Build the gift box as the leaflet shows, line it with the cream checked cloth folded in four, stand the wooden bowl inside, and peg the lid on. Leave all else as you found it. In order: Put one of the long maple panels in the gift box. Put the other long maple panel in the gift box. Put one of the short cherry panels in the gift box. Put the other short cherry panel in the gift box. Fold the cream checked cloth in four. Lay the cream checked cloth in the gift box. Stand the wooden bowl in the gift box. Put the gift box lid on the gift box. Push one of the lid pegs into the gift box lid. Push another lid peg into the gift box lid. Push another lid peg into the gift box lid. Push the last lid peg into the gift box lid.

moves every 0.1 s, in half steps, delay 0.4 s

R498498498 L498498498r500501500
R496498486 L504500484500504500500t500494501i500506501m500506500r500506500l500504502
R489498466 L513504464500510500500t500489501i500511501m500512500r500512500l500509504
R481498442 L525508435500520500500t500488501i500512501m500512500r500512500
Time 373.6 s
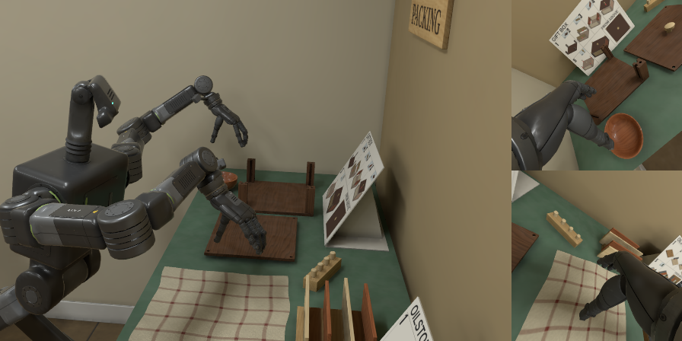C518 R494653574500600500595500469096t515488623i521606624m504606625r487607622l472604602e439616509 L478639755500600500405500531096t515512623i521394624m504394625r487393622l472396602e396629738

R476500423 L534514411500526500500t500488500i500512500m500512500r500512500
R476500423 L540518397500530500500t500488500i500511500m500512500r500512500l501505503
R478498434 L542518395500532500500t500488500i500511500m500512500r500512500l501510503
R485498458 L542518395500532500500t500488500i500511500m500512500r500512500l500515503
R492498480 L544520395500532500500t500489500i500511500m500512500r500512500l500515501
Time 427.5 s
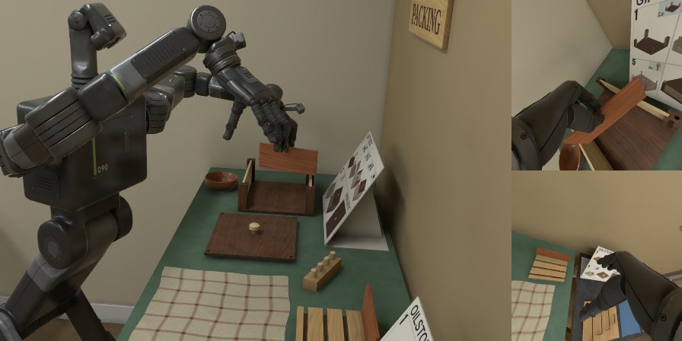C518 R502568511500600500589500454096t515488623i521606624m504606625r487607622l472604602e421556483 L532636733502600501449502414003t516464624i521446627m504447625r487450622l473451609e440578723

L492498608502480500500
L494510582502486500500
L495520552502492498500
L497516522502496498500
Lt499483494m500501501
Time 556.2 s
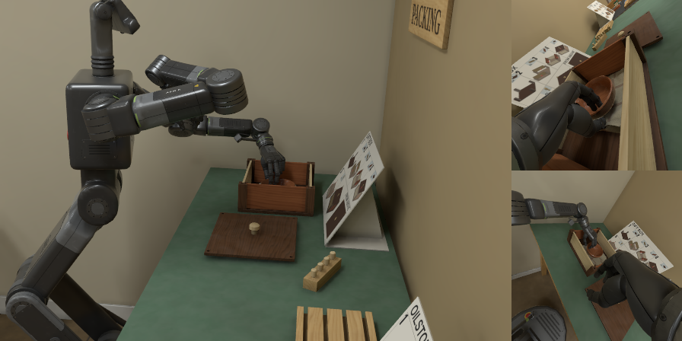C518 R450609693495599513586498552016t515525624i515569626m506543574r490541566l479539560e483565615 L519675749510597477463525589022t515472624i523436625m506435625r490460561l479460555e433627775

L496406488504500502500t500511500i500489500m500489500r500500502l500500502e497464528
L491420456506500504500
L488442424506498504500
L486470400506498504500l501501501
L485488390506498504500
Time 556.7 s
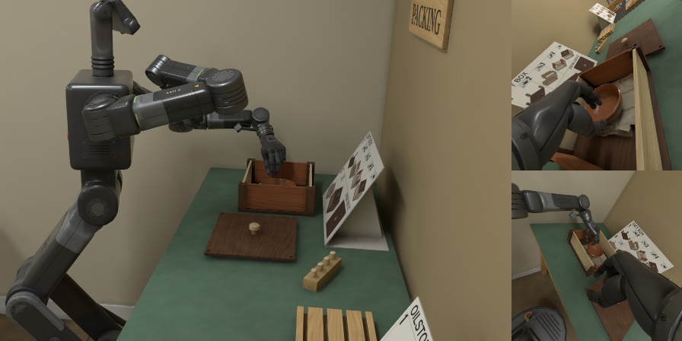C518 R450609693495599513586498552016t515525624i515569626m506543574r490541566l479539560e483566615 L519660749510597478463524590039t515480625i523426625m506426625r490460565l478460558e432621780

L485498386506500504500
L483498384506500502500
L483498384506500502500e525504475
L483500386506498502500
L485502386508498504500
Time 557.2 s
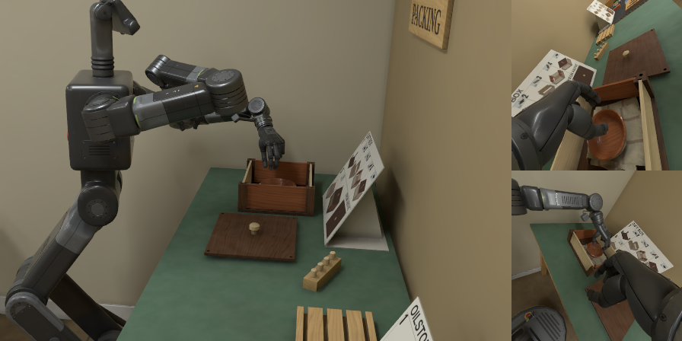C518 R450609693495599513586498552016t515525624i515569626m506543574r490541566l479539560e483566615 L515653726506598484461517591045t515483625i523423625m506423625r490460566l479461560e433621779

L485506386
L485510388506500502500
L483518388506498502500
L483520388508498504500
L483524388508498504500
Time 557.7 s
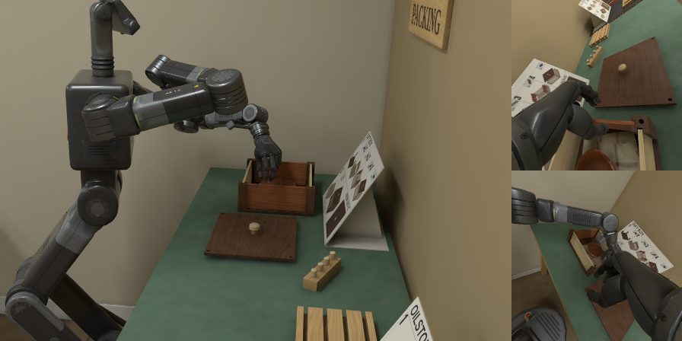C518 R450609693495599513586498552016t515525624i515569626m506543574r490541566l479539560e483566615 L511654698504599490460511591045t515483625i523423625m506423625r490460566l479461560e441623770

L485524390506500502500
L486526392506500502500
L486526394506500502500
L486530408506498502500e524504429
L491538440
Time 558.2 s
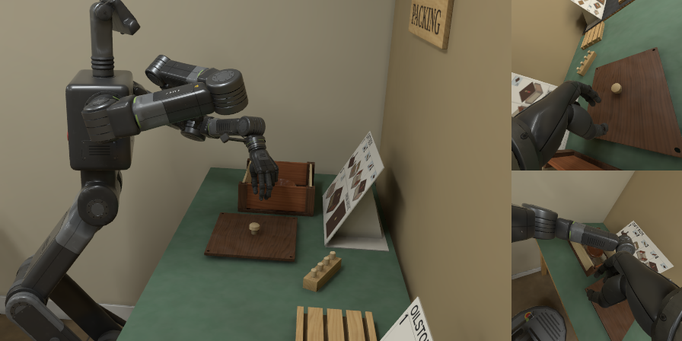C518 R450609693495599513586498552016t515525624i515569626m506543574r490541566l479539560e483566615 L507660671501600496459504591045t515483625i523423625m506423625r490460566l479461560e450626754

L495538476
L496524494500500500500
hold
hold
hold
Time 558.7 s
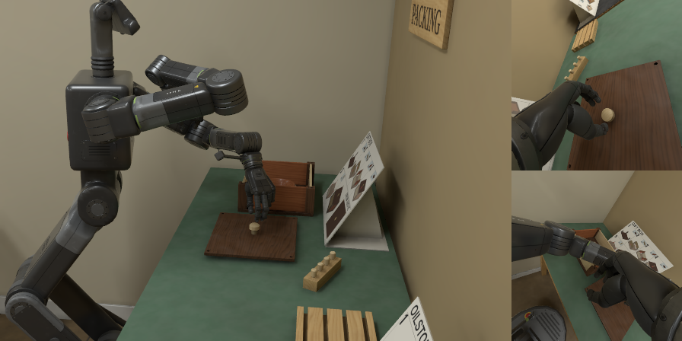C518 R450609693495599513586498552016t515525624i515569626m506543574r490541566l479539560e483566615 L505667653500600500458500591045t515483625i523423625m506423625r490460566l479461560e454628740

L498516500
L498534502
L498546502
L498542500
L498528500
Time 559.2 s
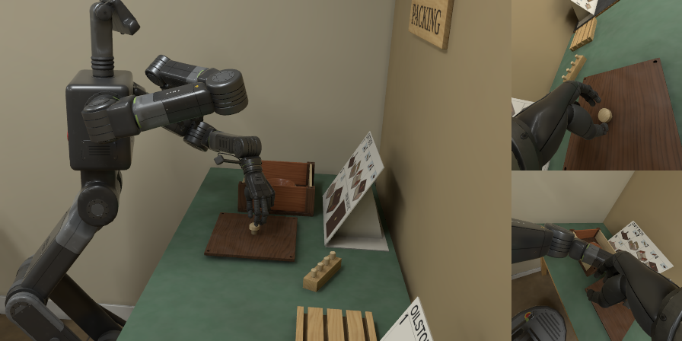C518 R450609693495599513586498552016t515525624i515569626m506543574r490541566l479539560e483566615 L504670652500600500458500591045t515483625i523423625m506423625r490460566l479461560e453630739

hold
L498498500
Lt500496500i500503500m500502500
Lt500494500i500505500m500505500
Lt500494500i500505500
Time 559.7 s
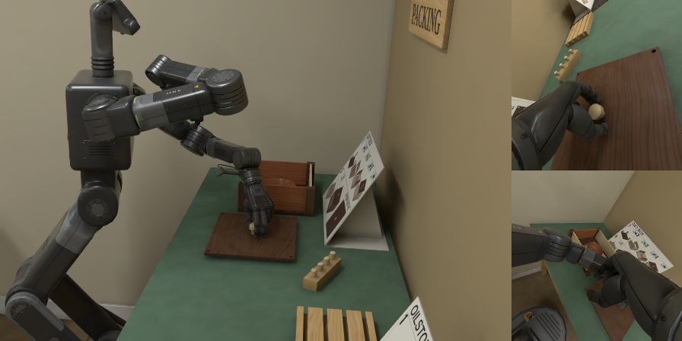C518 R450609693495599513586498552016t515525624i515569626m506543574r490541566l479539560e483566615 L504679652500600500458500591045t515483625i523423625m506423625r490460566l479461560e451633738

Lt500495500i500505500m500505500
Lt500495500i500505500m500505500
Lt500495500i500505500m500505500
Lt500495500i500505500m500505500
Lt500494499i500505500m500505500
Lt499497500i500505500m500505500
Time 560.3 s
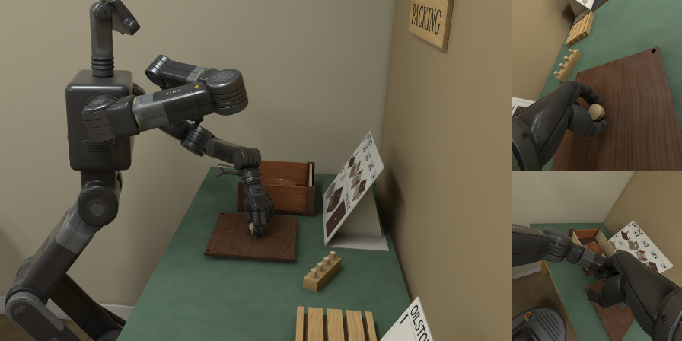C518 R450609693495599513586498552016t515525624i515569626m506543574r490541566l479539560e483566615 L504679652500600500458500591034t515477625i523429625m506428625r490460566l479461560e451633739

Lt499500500i500505500m500505500
Li500501500m500505500
Lm500505500
Lm500505500
Lt500493498i500504499m500501499l500500499
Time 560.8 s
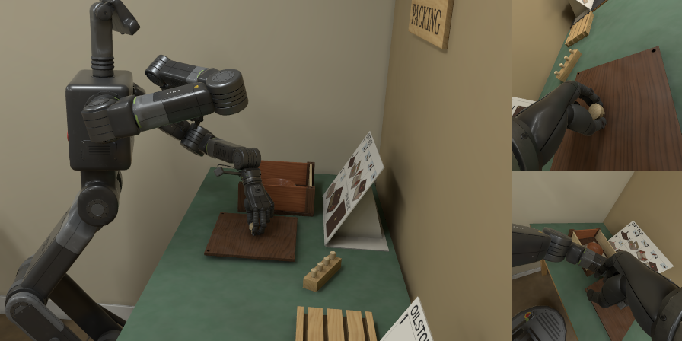C518 R450609693495599513586498552016t515525624i515569626m506543574r490541566l479539560e483566615 L504679653500600500458500591020t515472625i524437626m506437625r490460566l479461560e451633739

Lt501486496i499507498m500503497r500500498l500500498
Lt501485496i499508498m500504497r500500497l501500497
Lm500505498
Lr500500497l501500497
Lr500500497
Ll500500498
Lr500500497l500500498
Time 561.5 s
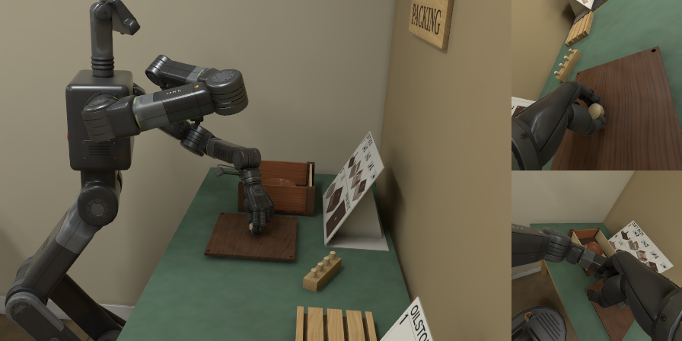C518 R450609693495599513586498552016t515525624i515569626m506543574r490541566l479539560e483566615 L504679653500600500458500591016t515470624i524438625m506440625r490460564l479461558e451633739

hold
L498490500r499499497l500499498
L498478500
L500456500m500506497l500499498
L500432498t500485496i499509497m500507497r500499499l500499499
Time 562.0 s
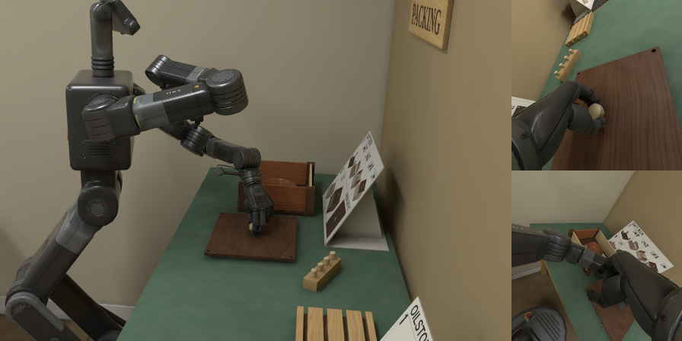C518 R450609693495599513586498552016t515525624i515569626m506543574r490541566l479539560e483566615 L504679653500600500458500591016t515470624i524439626m506441625r491460559l479461554e451633739

L498414498t501483495m500508496l500499499
L496410500i498509497r500498499l500499499
L498406502
L500406502t502483495m499508496
L502410514
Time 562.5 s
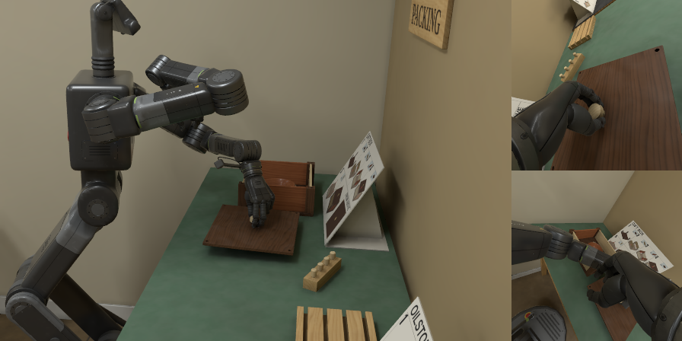C518 R450609693495599513586498552016t515525624i515569626m506543574r490541566l479539560e483566615 L504669652500600500458500591015t515470624i525439625m506440625r490459557l478459552e454629740

L507422534e511460526
L511446560e499470544
L516468578e489484552
L516486588e481494556
L518492590e477496555
